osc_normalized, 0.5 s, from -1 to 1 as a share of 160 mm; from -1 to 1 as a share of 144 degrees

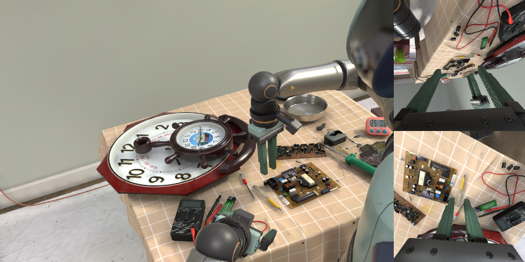R 361 -313 634, -1 0 -100, 45 89 0, 20. L 332 -104 648, 7 -78 -62, 98 -7 20, 80. Camera 115 408 1247, 44 -72 -53, -89 -44 -14

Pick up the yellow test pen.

[0.126, -0.015, -0.198, 0.002, -0.001, -0.046, 0.50, -0.029, -0.111, 0.048, -0.127, -0.289, -0.132, -1.00]
